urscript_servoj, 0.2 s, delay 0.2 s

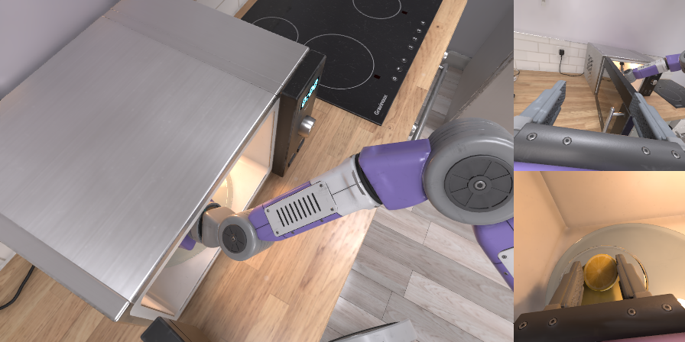R joints 64 42 33 94 18 -32 129, 549 -607 64, 72 -55 -43, -61 -80 0, 48. L joints -1 -3 -8 139 87 61 41, 374 50 298, 42 -90 -7, -90 -42 3, 94. Torso joints 272. Camera 420 -341 647, -13 -44 -89, -97 26 1
servoj([1.1111, 0.7256, 0.5844, 1.6354, 0.3074, -0.5553, 2.2457]) # right
rq_move(125) # right
servoj([-0.0099, -0.0459, -0.1432, 2.4243, 1.5246, 1.0602, 0.7175]) # left
rq_move(0) # left
set_torso([0.272])

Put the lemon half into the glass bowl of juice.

servoj([1.1116, 0.7250, 0.5848, 1.6364, 0.3068, -0.5561, 2.2462]) # right
rq_move(84) # right
